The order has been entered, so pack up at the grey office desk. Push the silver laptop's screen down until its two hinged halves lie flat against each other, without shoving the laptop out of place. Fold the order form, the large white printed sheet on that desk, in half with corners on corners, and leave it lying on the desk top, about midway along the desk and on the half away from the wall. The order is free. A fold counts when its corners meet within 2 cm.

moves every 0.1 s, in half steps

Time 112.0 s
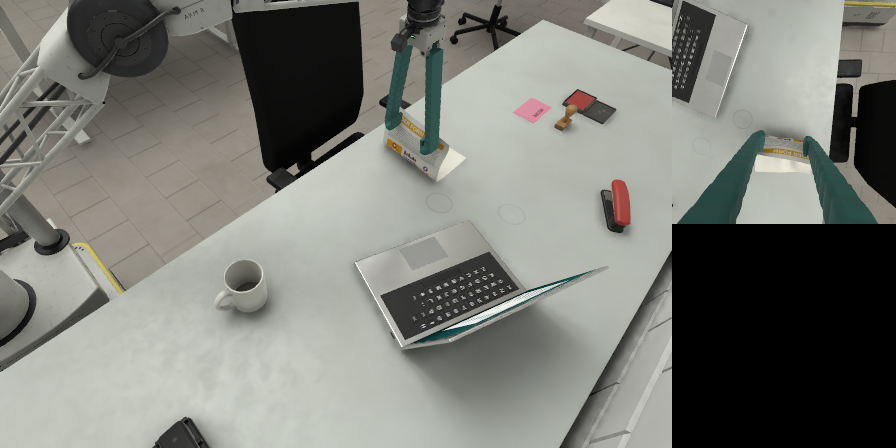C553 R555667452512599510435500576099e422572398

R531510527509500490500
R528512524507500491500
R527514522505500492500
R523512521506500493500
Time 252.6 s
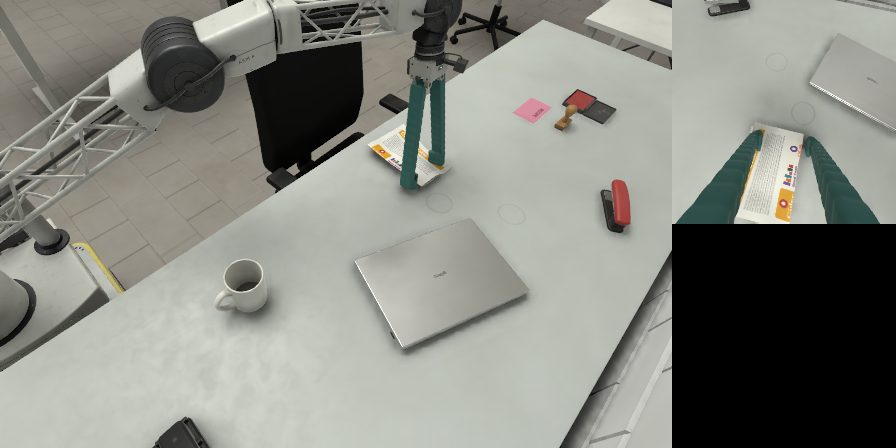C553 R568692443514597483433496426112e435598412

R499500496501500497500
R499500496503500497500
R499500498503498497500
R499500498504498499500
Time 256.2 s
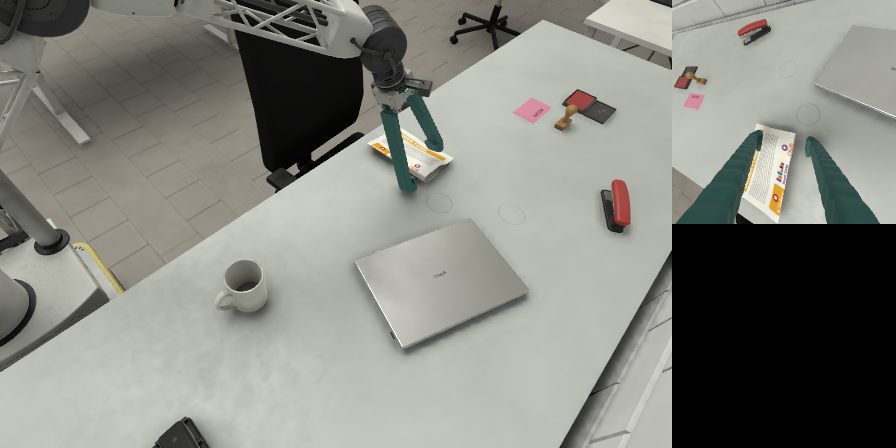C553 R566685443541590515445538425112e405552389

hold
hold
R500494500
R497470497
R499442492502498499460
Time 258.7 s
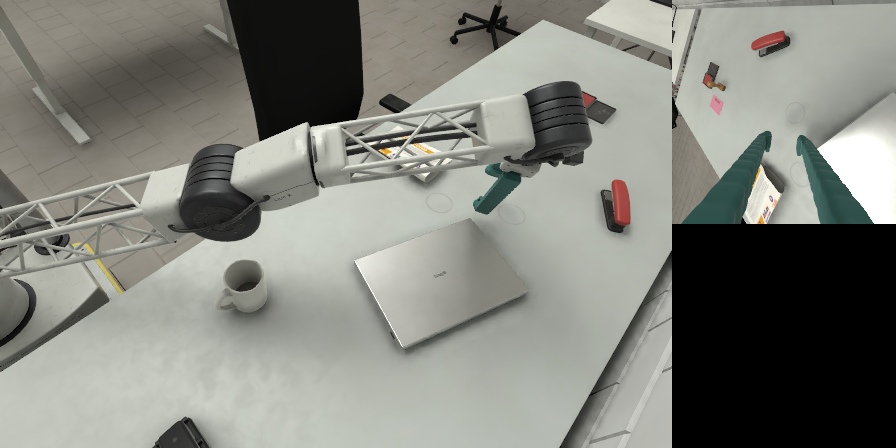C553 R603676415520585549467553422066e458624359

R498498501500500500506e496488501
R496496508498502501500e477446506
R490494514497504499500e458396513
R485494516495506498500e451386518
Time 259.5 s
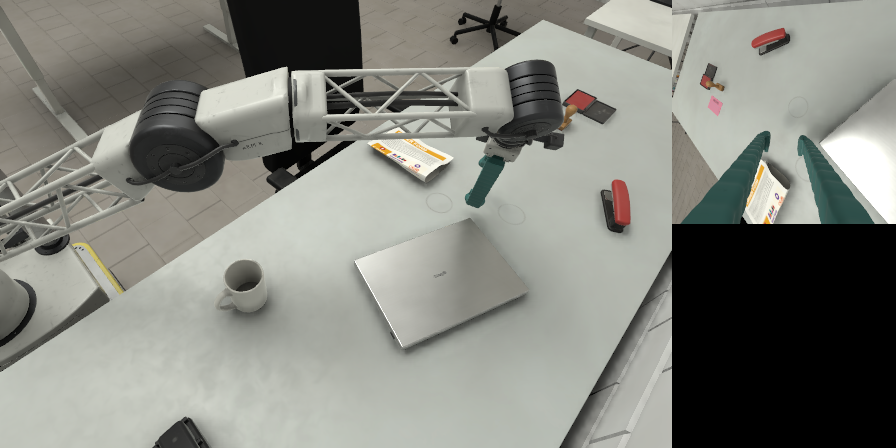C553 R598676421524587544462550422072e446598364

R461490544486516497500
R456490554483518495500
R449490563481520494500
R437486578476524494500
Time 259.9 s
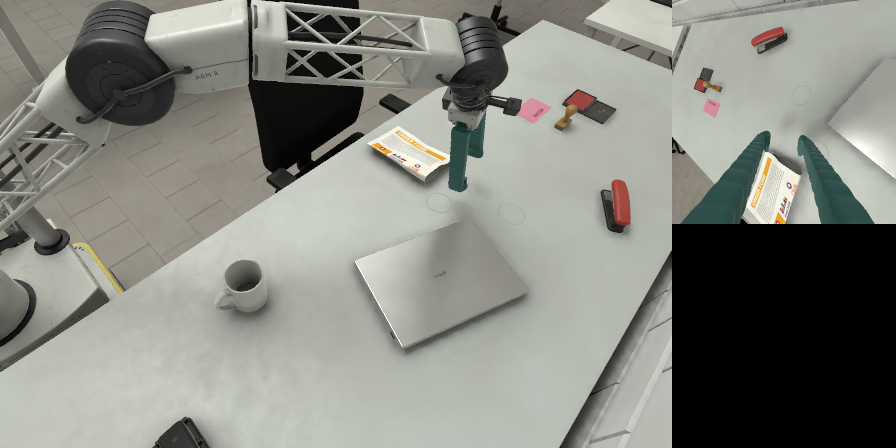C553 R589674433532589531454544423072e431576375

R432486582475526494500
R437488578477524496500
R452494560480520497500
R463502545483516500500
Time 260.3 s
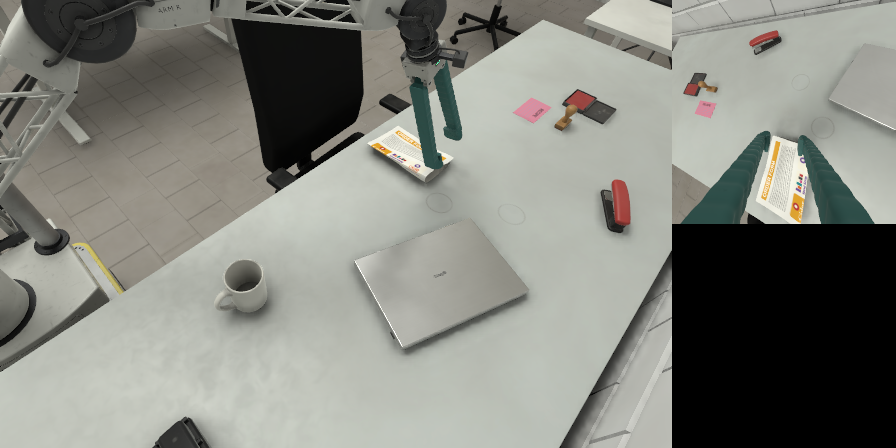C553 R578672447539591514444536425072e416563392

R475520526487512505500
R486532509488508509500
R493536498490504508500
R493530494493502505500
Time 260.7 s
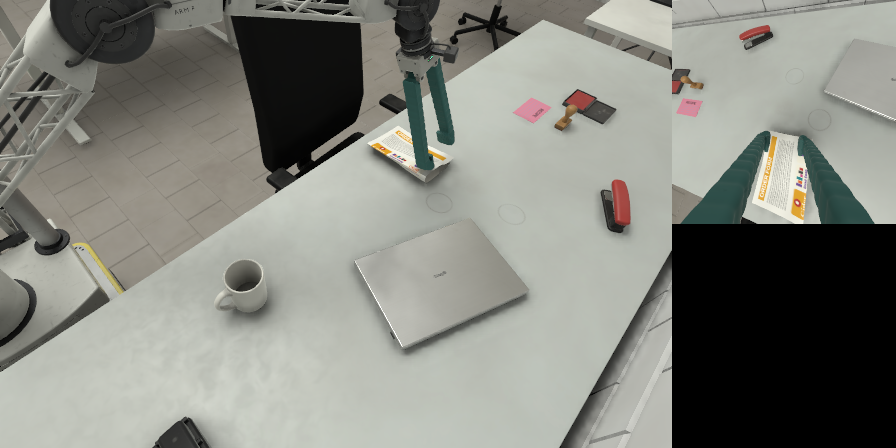C553 R575679450535593504438526426072e417568400

R491522493495500504500
R491522493497500503500
R493522494497500503500
R493516494
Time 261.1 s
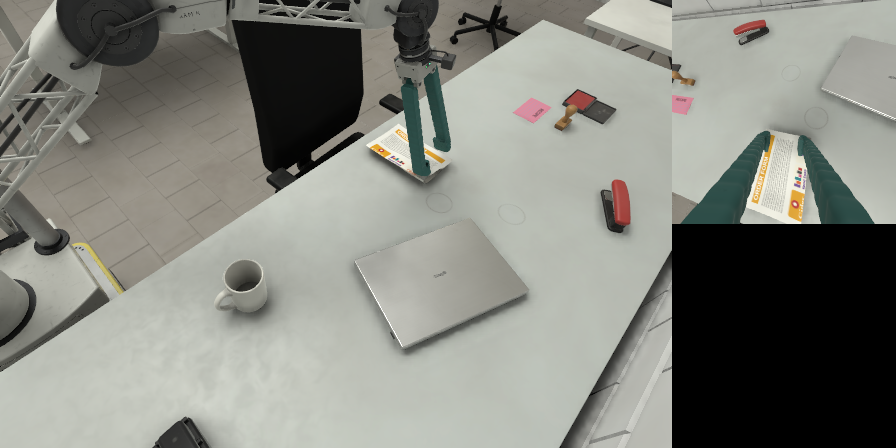C553 R573683448534594501437523426072e418569401

R493516494499502503500
R493514494499502503500
R493514494
R495516493498500501500
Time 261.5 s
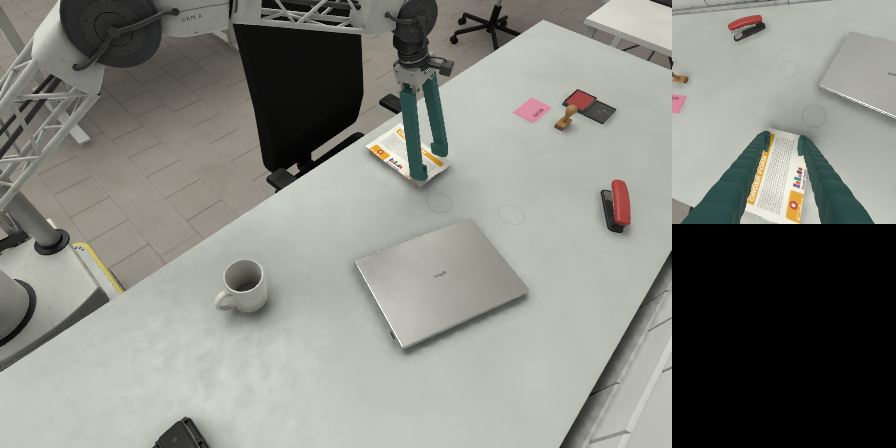C553 R572687447532595500437522426072e419570401

R495512493496500501500
R496514495495502504500
R499512498492502507500
R502510499489504510500
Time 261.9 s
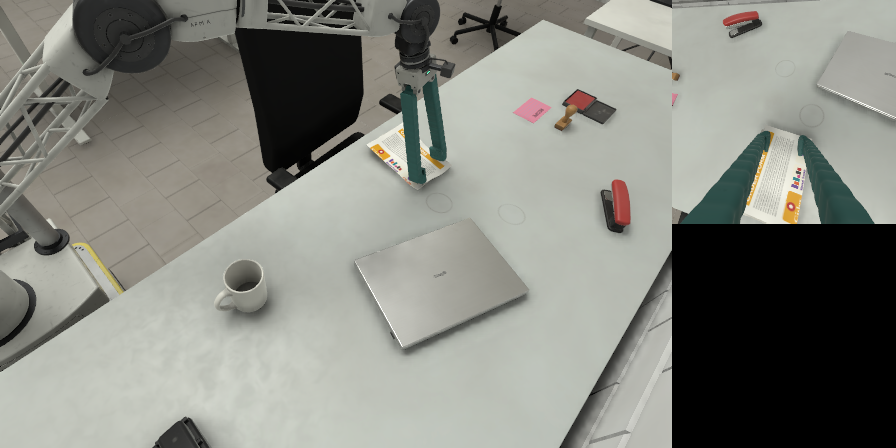C553 R572689446529596496435517426072e421573403

R502512499486504514500
R502510499484506514500
R504510499484506514500
R501508497487504511500
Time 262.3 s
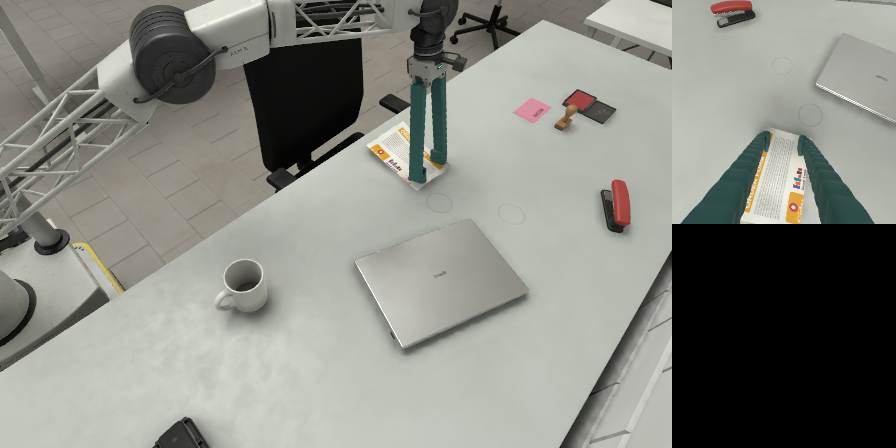C553 R572691447520597487432505427072e432593411

R496504495492502507500
R491500493498502505500
R488498490502502506500
R485498488505500507500
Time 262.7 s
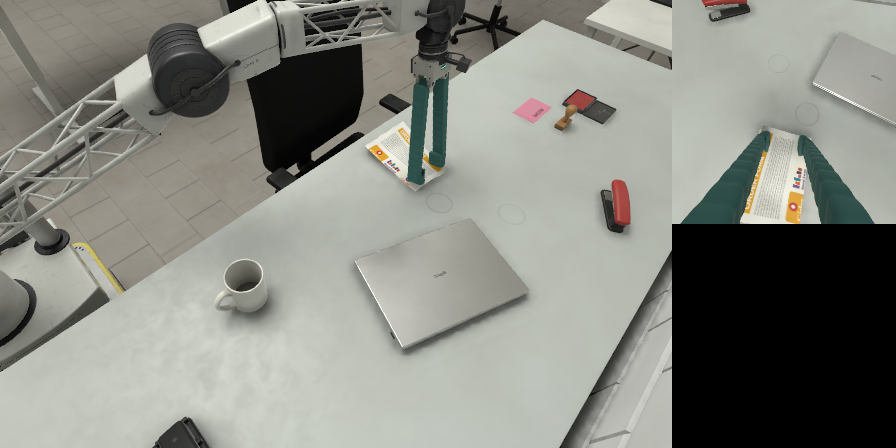C553 R571691445515598485431500428072e436601412

R485502488507500506500
R484502487507500508500
R484498485508500510500
R485504488510500511500
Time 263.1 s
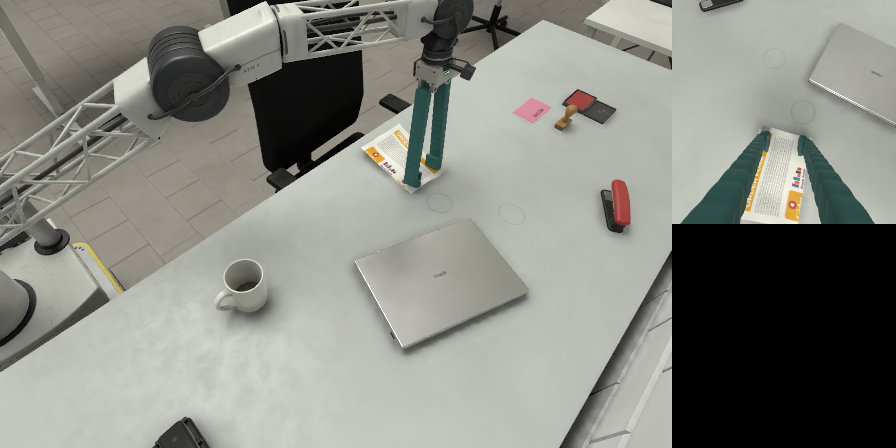C553 R568692443509599490431500428072e438600408

R485500488510500509500
R484498487508500510500
R485500488508500510500
R488502490508500510500
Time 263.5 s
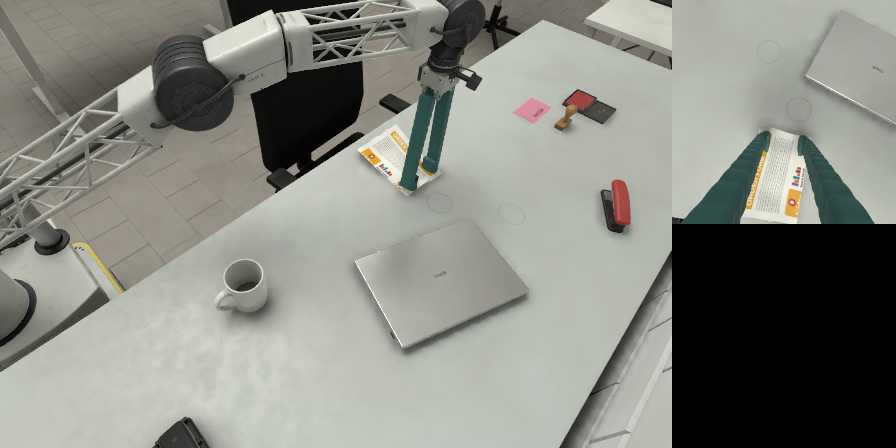C553 R565692441503600496431500428072e440602404

R486498492507500508500
R490502491507500506500
hold
R497500497
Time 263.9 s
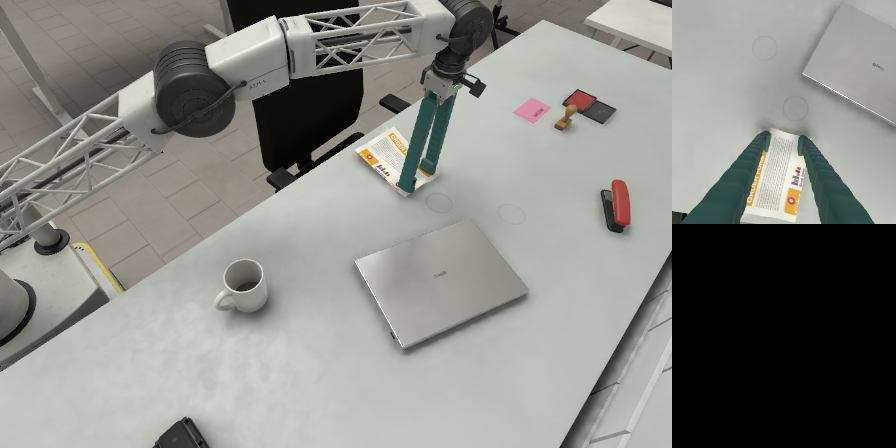C553 R564692439500600500431500428072e442602400

R496500501501500502500
hold
hold
hold
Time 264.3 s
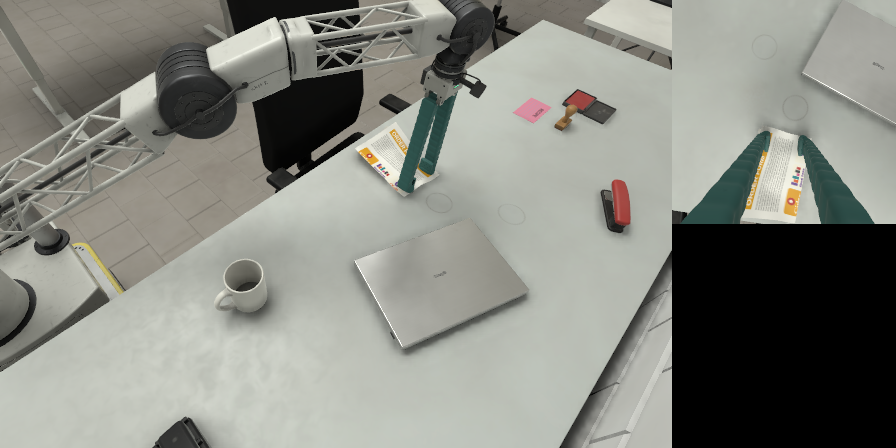C553 R563692439499600500431500428072e442603400

hold
hold
hold
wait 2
R500498500498500501500
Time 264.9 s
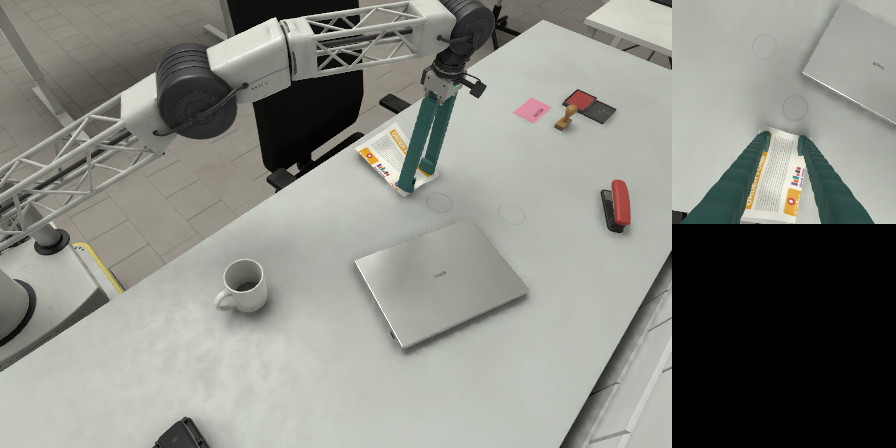C553 R563692439499600500431500428072e442603400

R500498500497500503506
R497498499495500504500
R495500493495500504516
R490496491497500503500
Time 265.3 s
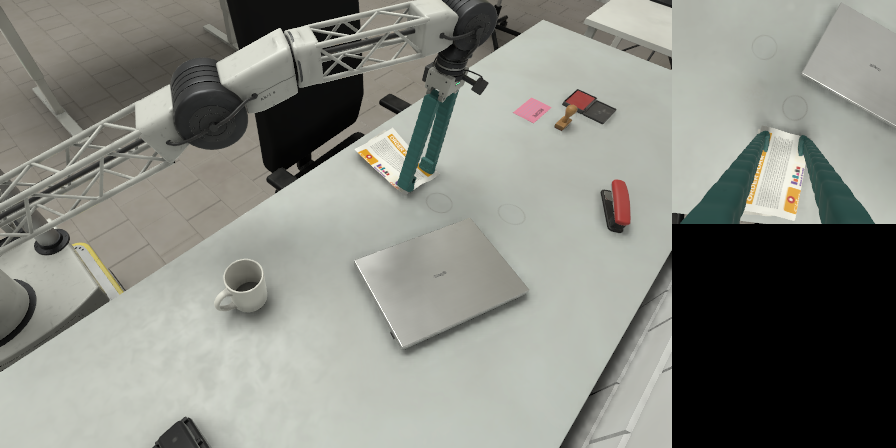C553 R563692439498600498431497428075e445611403

R490502489499500503523
R490500491
R490500491500500500515
R492502490
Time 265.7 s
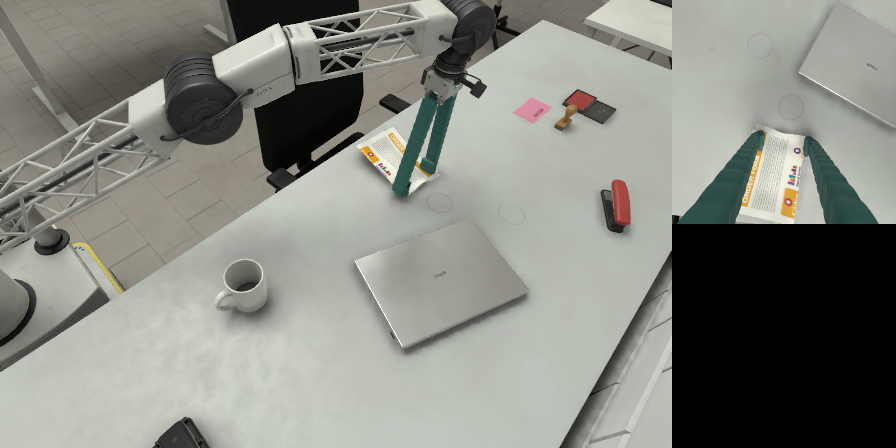C553 R561692437497600497431496428106e444607401

R490498491502500499509
R493502494
R493500494501500497500
R497502497501500497500
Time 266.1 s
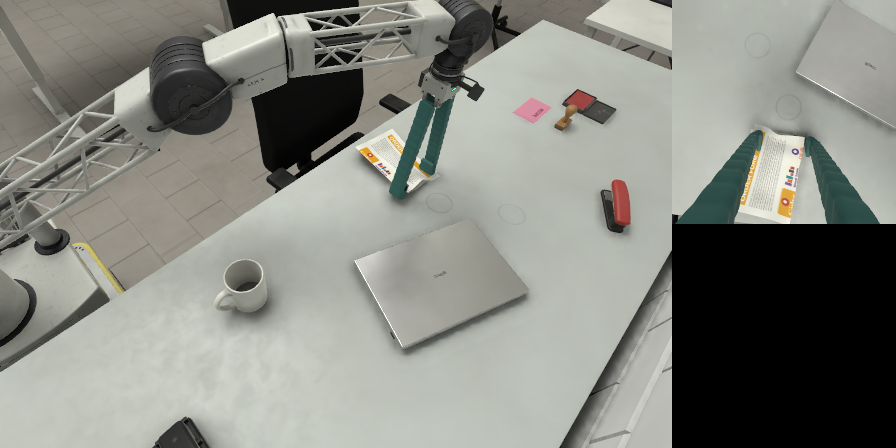C553 R560692436498600498431497428111e441600399

R497500499503500497500
R500504500503500497500
hold
R500498500501500497500
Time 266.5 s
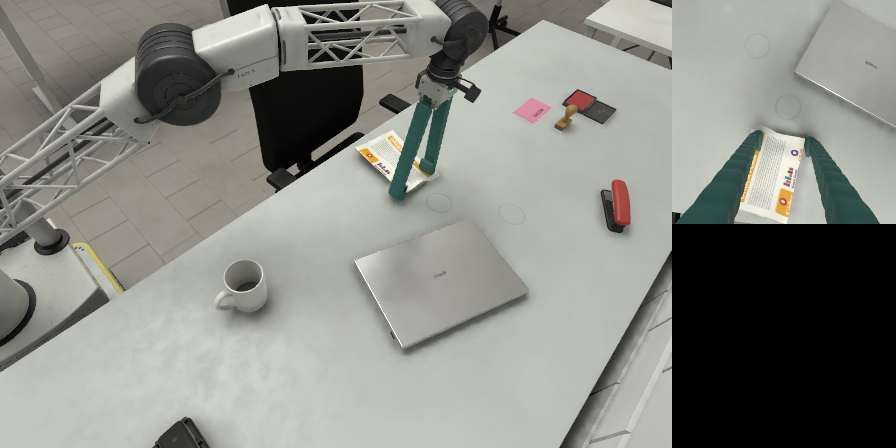C553 R560693436499600500431499428111e438594398

hold
R498494501503500497500
R500498500
hold
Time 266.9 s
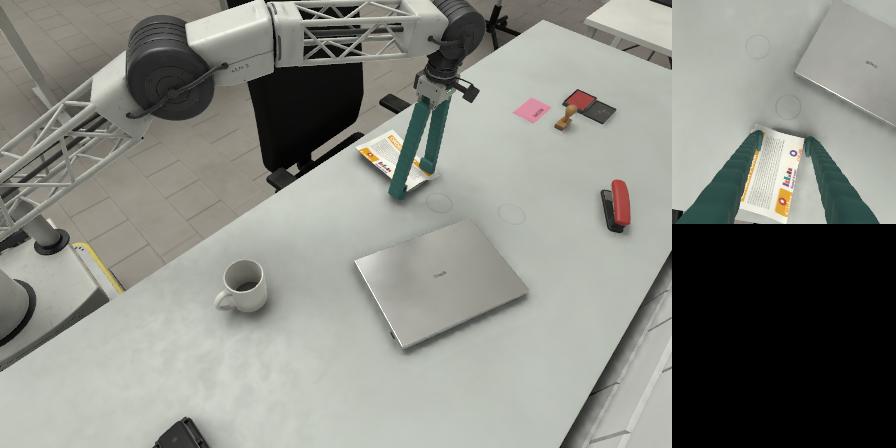C553 R560692436501600501431502428111e436590397

R500498500502500499500
hold
R499496498503500497500
R499498498503500497500
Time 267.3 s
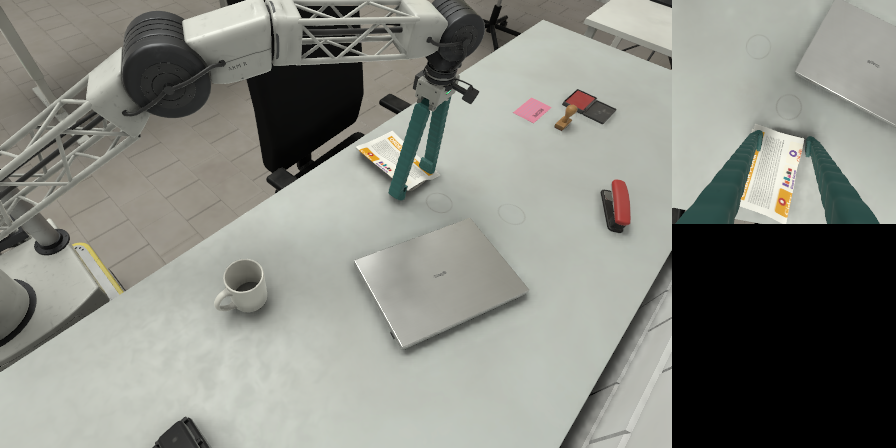C553 R560692436502600503431503428111e435588396

R499494498503500497500
R500496500503500497500
R499496498
R499494498503500497500
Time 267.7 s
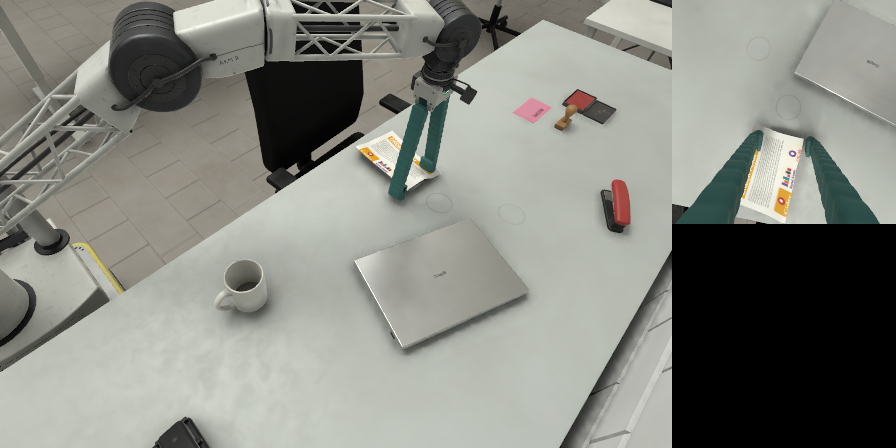C553 R560691436504600504431505428111e433585394

R500498500505500496500
R497494499505500496500
R500492500505500496500
R500494500505500496500
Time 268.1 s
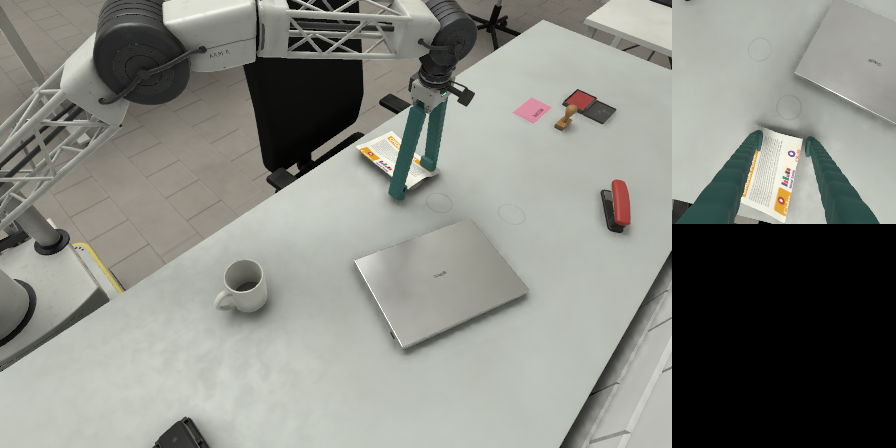C553 R560691436506600508431510428111e430580392

R499494498504500494500
R497494499506500493500
R497492499508500493500
R499492498508500493500
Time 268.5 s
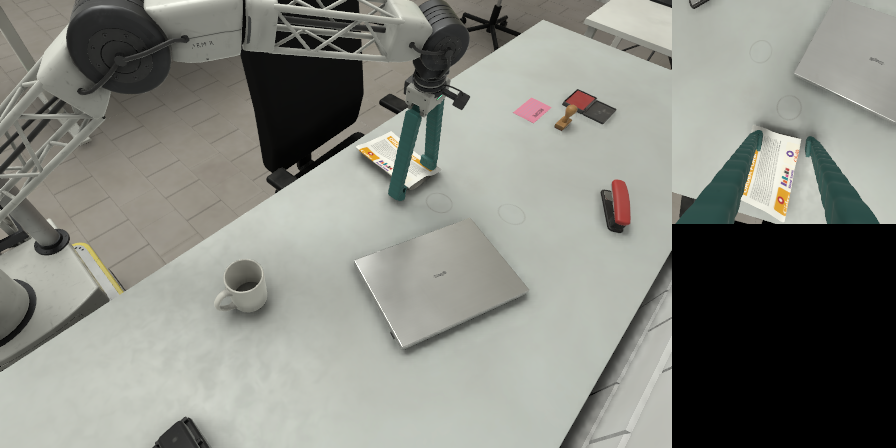C553 R560690435510599511432515429111e425573389

R498490501510500492500
R498492501509500490500
R499490496511500490500
R497486497513500489500
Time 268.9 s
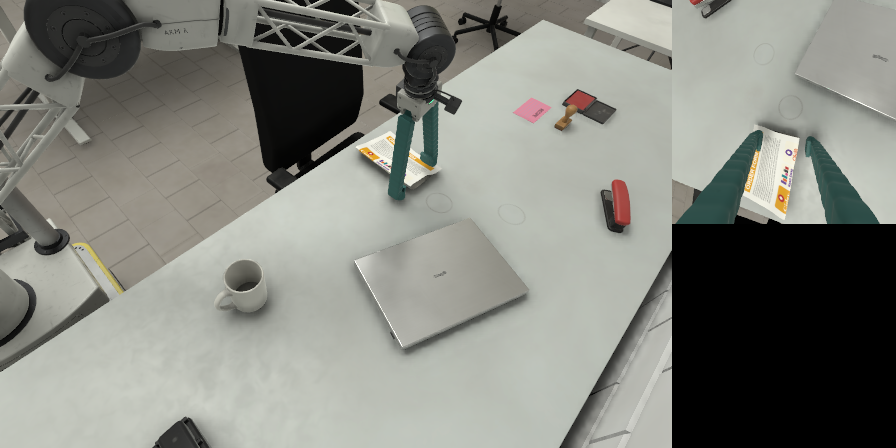C553 R560688435517597519433526430111e419565385

R498486494514500486500
R496486499514500486500
R497488497513500489500
R499492496508500493500
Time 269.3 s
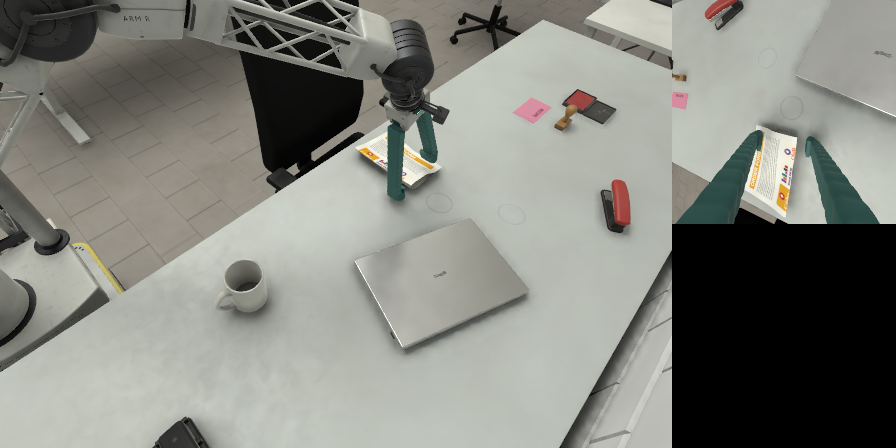C553 R559686435526593527436538433111e411555379

hold
hold
hold
R498498501
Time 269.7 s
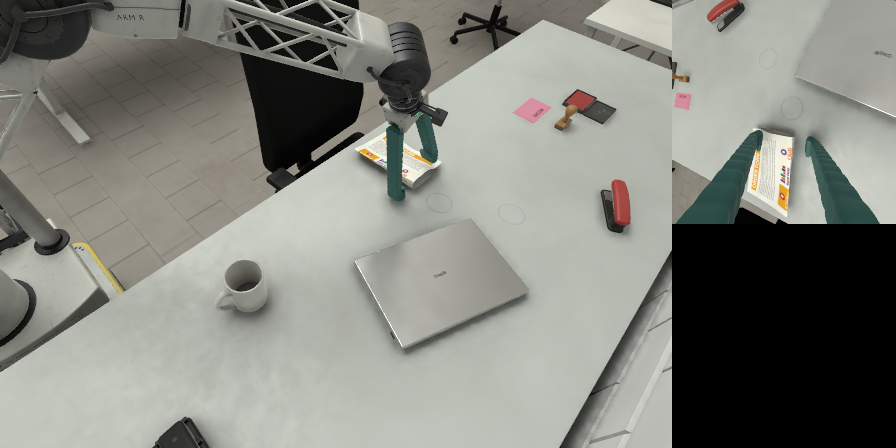C553 R559686435526592528436538433111e410554378

hold
hold
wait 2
R497470497
R499442492502500499460
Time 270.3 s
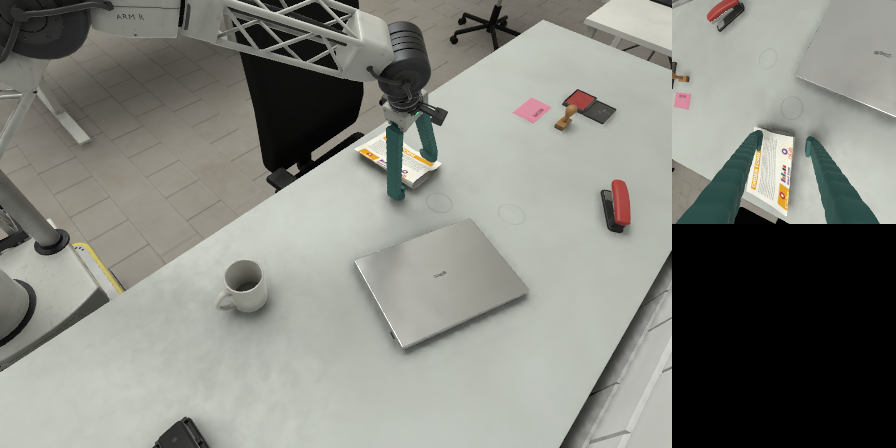C553 R559684435526592528436538433111e409553378

R518426479504494499460
R547442466506486498460
R576470457507480495500
R593492451511476494461
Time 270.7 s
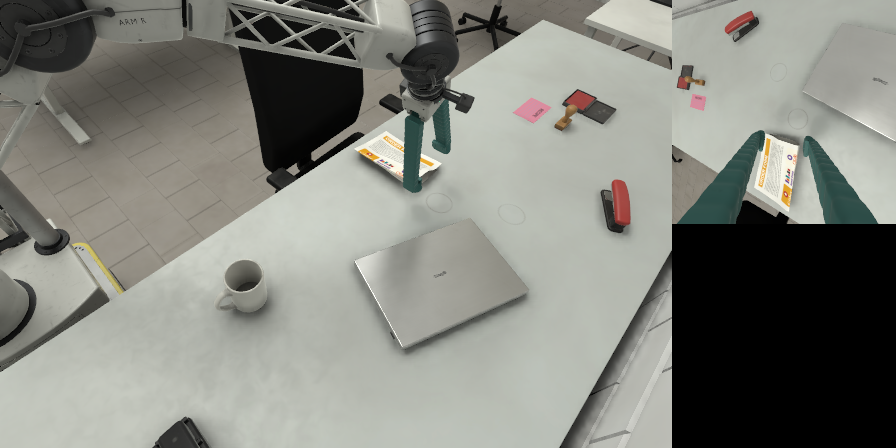C553 R567672428525591532442541429096e415557373

R597508452512474493500
R595510452512476491500
R585506458512478491500
R574506464510482492500
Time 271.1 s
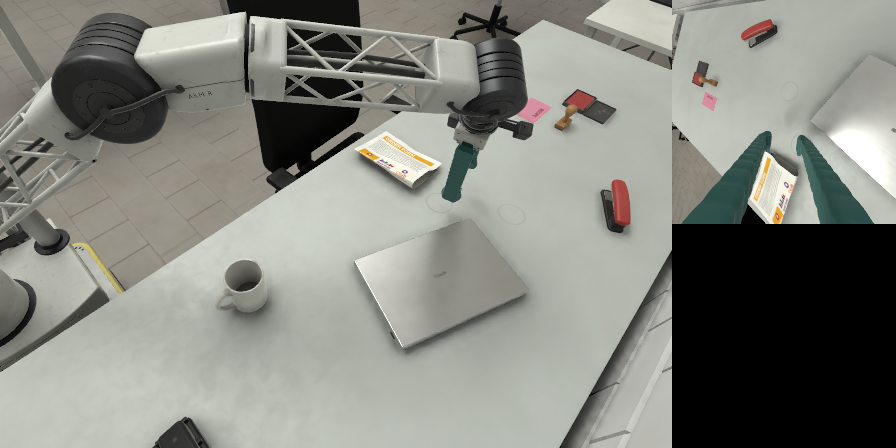C553 R586673419522588542457547423065e434579364

R566508470509484495500
R551506477509488495500
R538508482507490495500
R520500491
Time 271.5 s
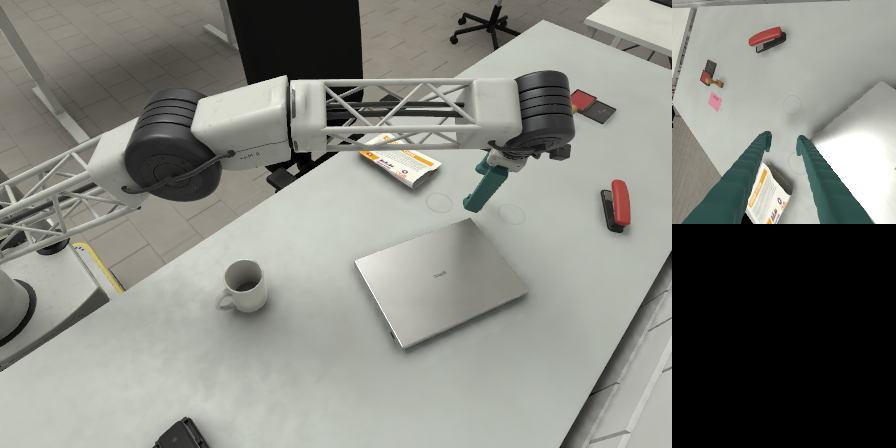C553 R596674414520586547464551422065e448600358

hold
hold
hold
R497498503
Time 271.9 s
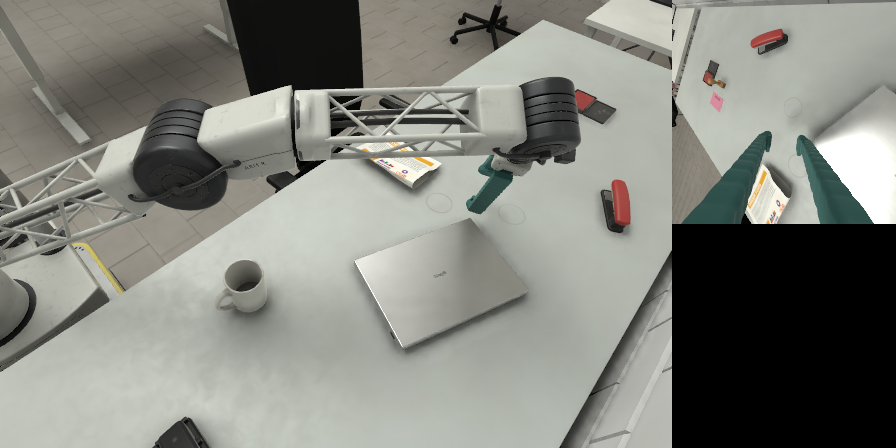C553 R597674413520585548466552422065e449601358

R482498520498506501500
R461496540494512502500
R442492557491518503500
R430492566489522506500
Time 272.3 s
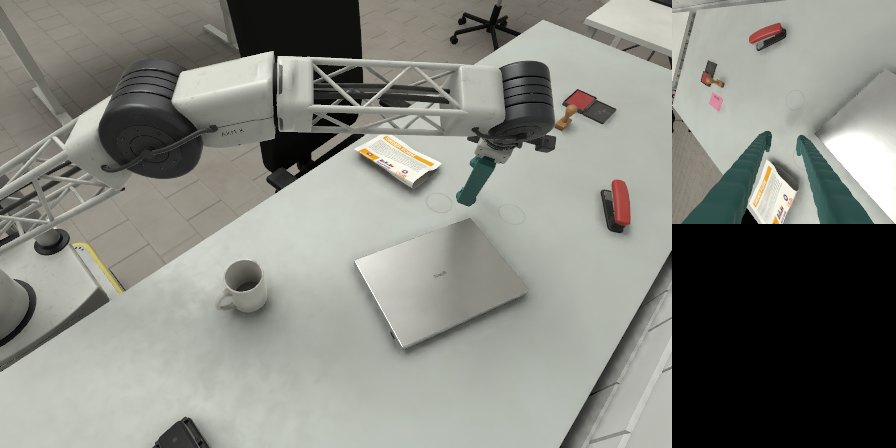C553 R591674420522586545460550424065e439586363

R424492572488524507500
R421492576486524507500
R423494575486522507500
R432496565486520507500
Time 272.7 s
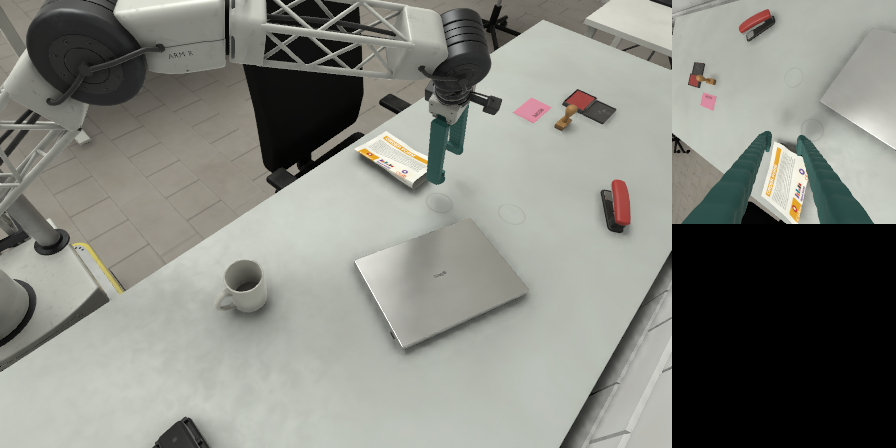C553 R577673434525590536447544428065e422566376

R446502552488516509500
R462512535489510510500
R476526517489506510500
R488534507487502511500
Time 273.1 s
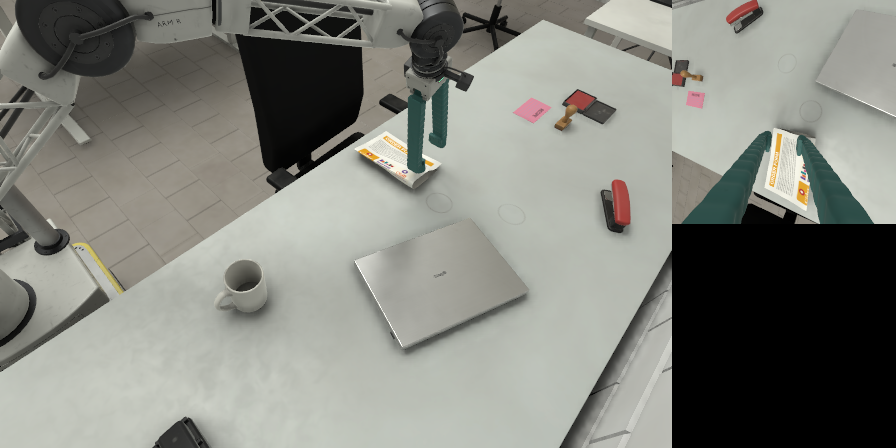C553 R567675444523594525437534430065e418564385

R492534496489500510500
R495530491493500509500
R492520490496500506500
R493520492497500503500
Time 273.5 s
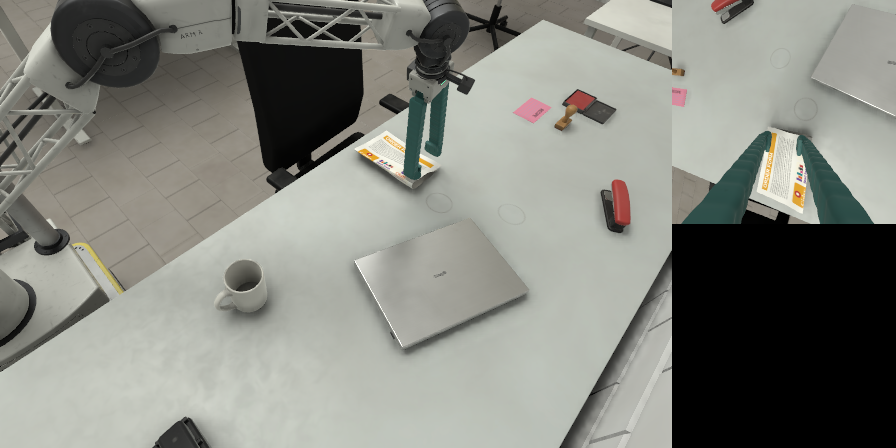C553 R566681443518596520435527429065e423570388

R491520493497500503500
R491518493497500503500
R493516492
R492514490498498501500
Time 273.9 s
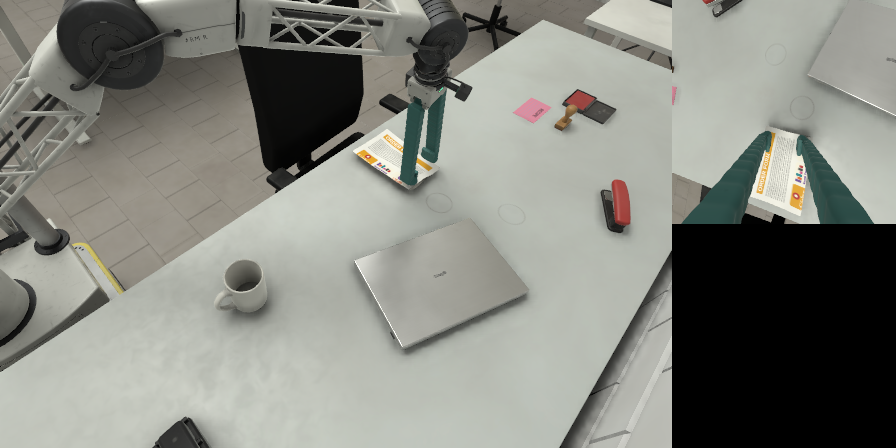C553 R564685442516597518434524428065e424571389

R492512490498500501500
R491514493497500503500
R493514492
R493512492497500503500
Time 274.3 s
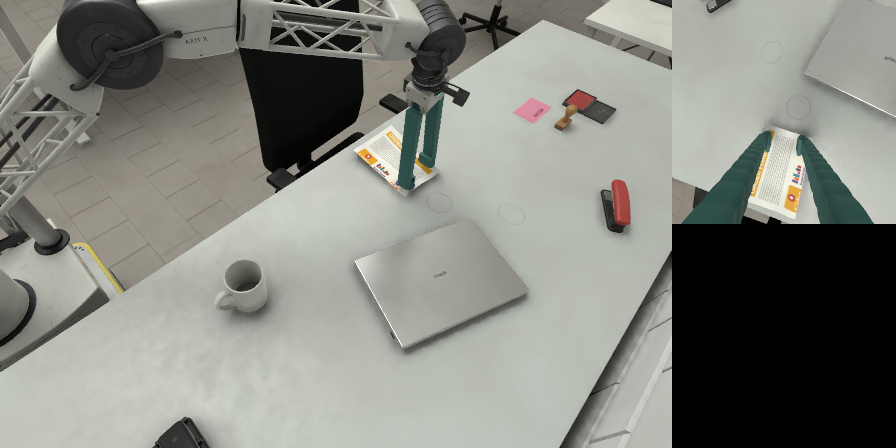C553 R562689440514598516434522428065e424571389

R493508494493500505500
R497508499490500508500
R500512500486500514500
R499512498483500517500
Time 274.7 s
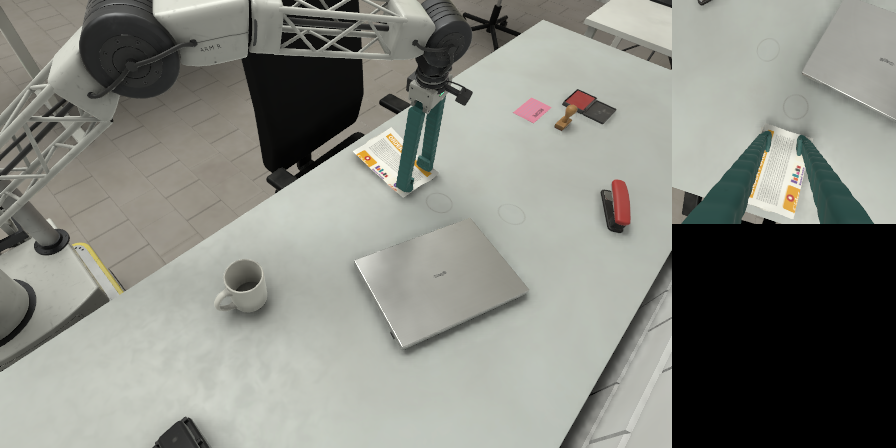C553 R562690439510599512434516427065e429579392

R500512500482500515500
R499506498485500512497
R497504499490500508500
hold
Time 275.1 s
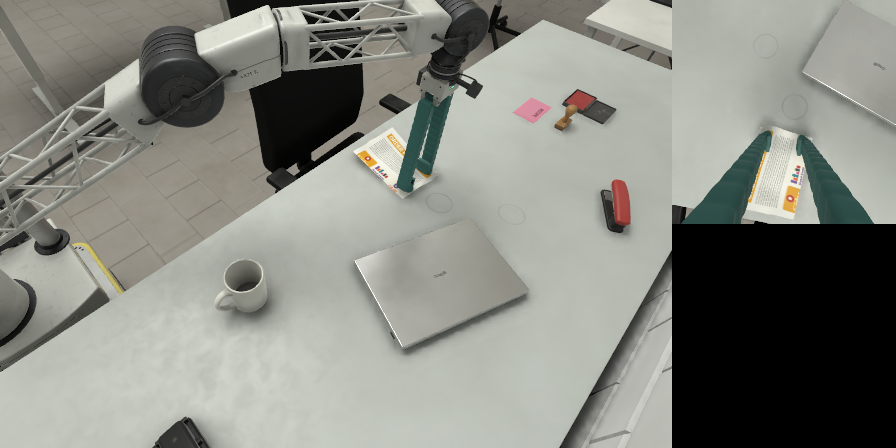C553 R562692439500600501433501426065e439597399

R498500501499500503496
R498498501500500500508
R500500500500500500500
hold
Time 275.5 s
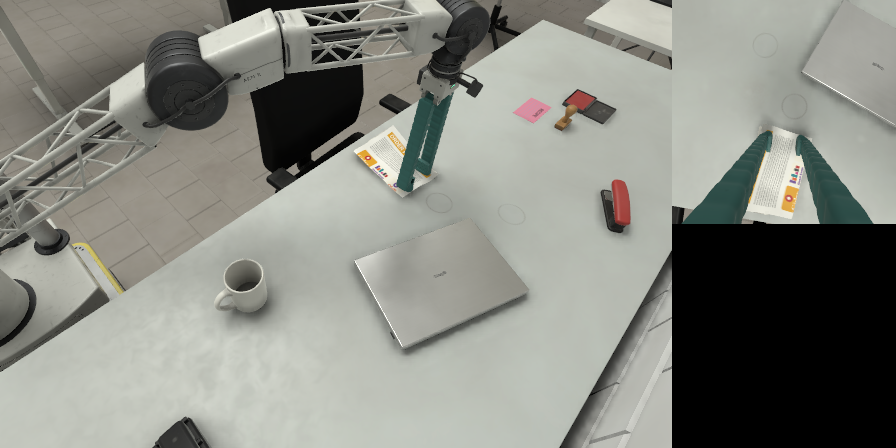C553 R561692439500600500433500426061e439598400

hold
hold
hold
hold
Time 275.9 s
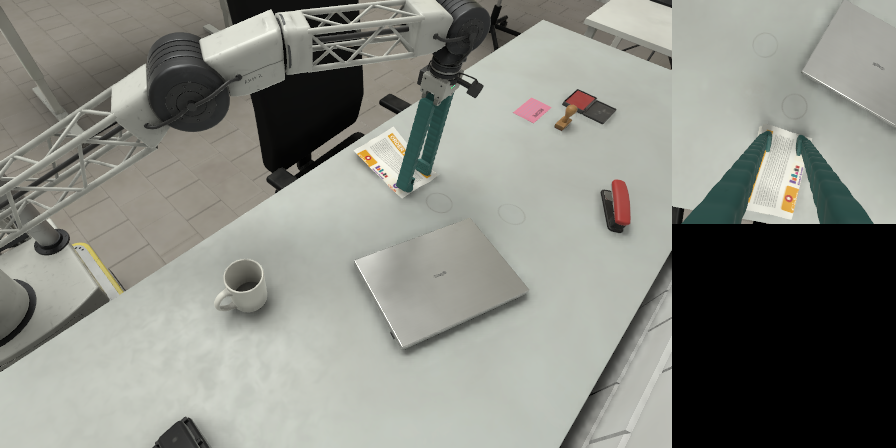C553 R562692439500600500433500426063e440599400

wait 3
R499500498500500500496
R497500497
hold
hold
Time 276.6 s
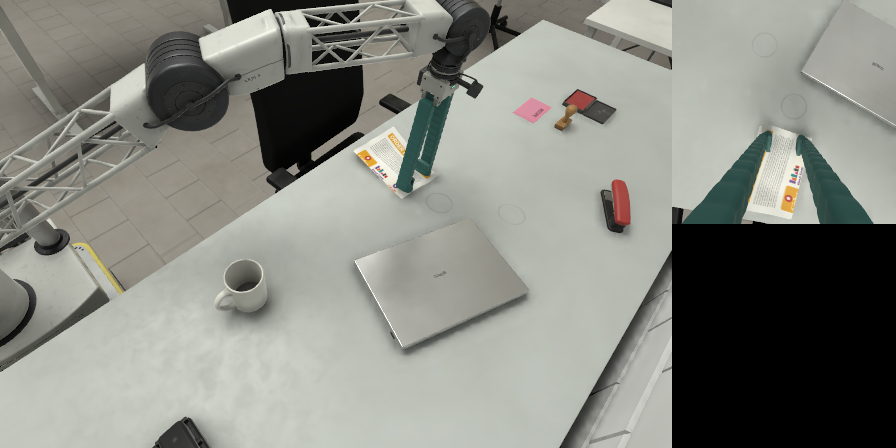C553 R561692439500600500433500426063e439598400

hold
R500498500500500500497
hold
hold
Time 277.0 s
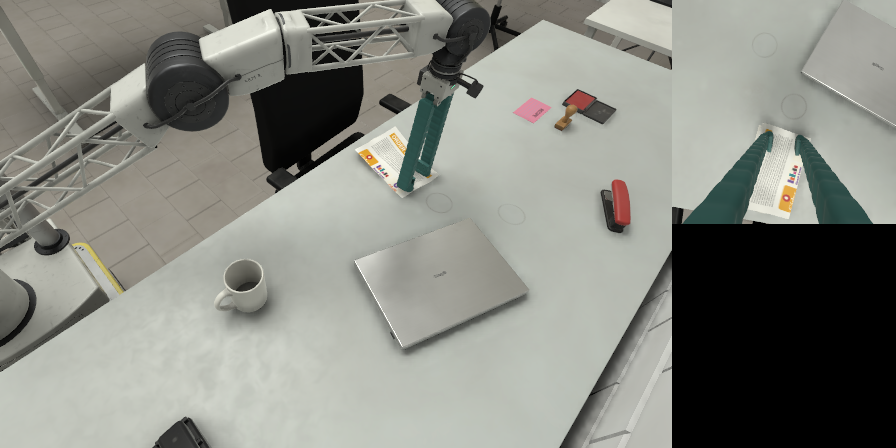C553 R561692439500600500433500426057e440598400

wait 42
R499500498500500500497
hold
R497498499
R497498499
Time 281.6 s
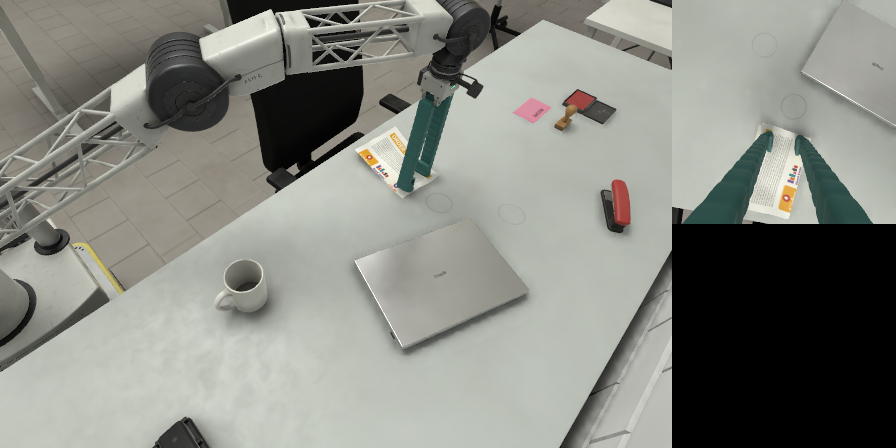C553 R561692439499600500433500426055e440598400

hold
hold
hold
hold
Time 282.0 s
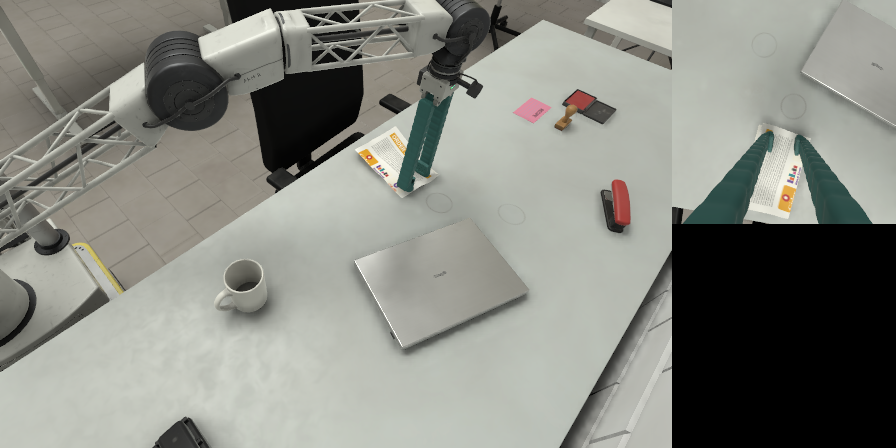C553 R561692438500600500433500426054e439598399

hold
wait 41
R500500500500500500496
hold
R497498499
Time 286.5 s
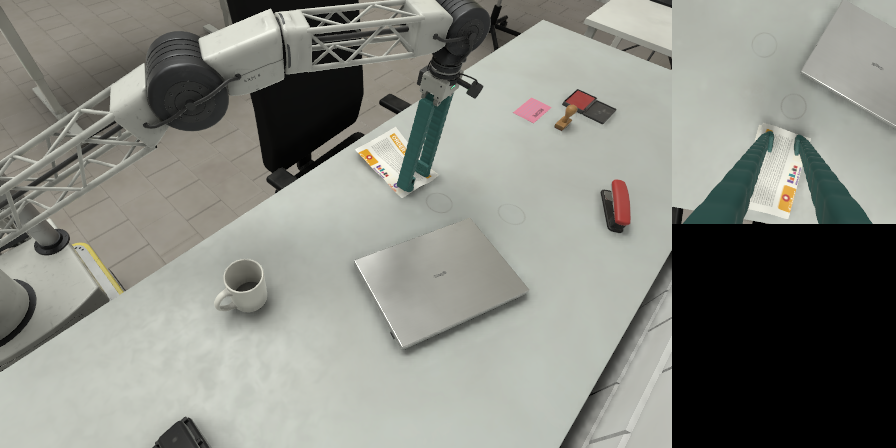C553 R561692438499600500433500426054e440598400

hold
hold
hold
hold
